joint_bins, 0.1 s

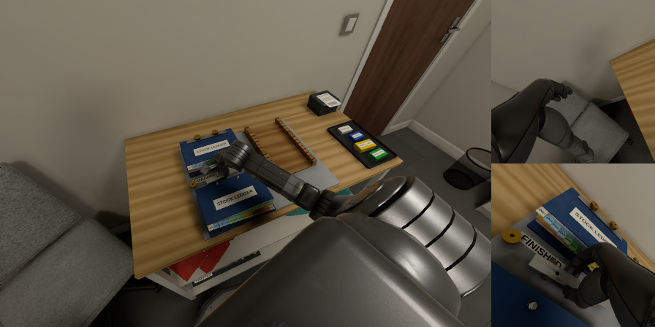R joints 13 29 -19 100 13 -71 32, 483 -275 30, 0 0 -100, 99 -15 0, 19, tips 15 30 124, 23 63 125, 7 64 125, -10 40 63, -21 40 57. L joints 86 34 -50 97 58 -106 47, 525 173 441, 0 0 -100, -100 0 0, 96, tips 15 12 123, 21 -106 124, 4 -106 125, -13 -107 122, -28 -104 102. Torso joints 374. Base. Head -38 50. Camera 54 -48 662, 50 -40 -77, -62 -79 0

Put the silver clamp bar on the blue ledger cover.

129 129 129 132 129 123 128 10 128 128 128 128 128 128 128 128 128 128 128 128 128 128 127 128 128 128 128 128 128 128 255 128 128 128 128 128 128 128 128 128 128 128 128 128 128 128 128 128 128 128 128 128
